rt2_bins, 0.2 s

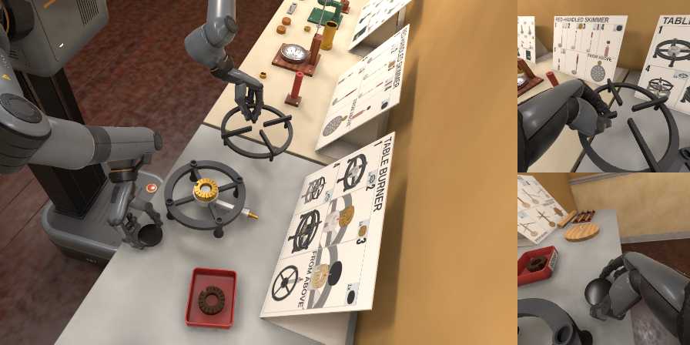R 409 -326 795, 66 -15 -74, -31 -95 -9, 35, tips 16 10 124, 26 79 125, 6 44 73, -13 40 66. L 563 35 917, 30 -44 -85, -76 -64 6, 0, tips 17 -38 123, 24 -55 125, 6 -54 125, -14 -43 55. Camera 675 -657 1571, -5 61 -79, 96 24 12

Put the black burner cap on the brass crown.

0 128 128 135 128 128 128 204 129 134 127 128 124 127 128 128 127 128 128 127 128 128 128 128 128 128 255 128 128 128 128 128 128 128 128 128 128 128 128
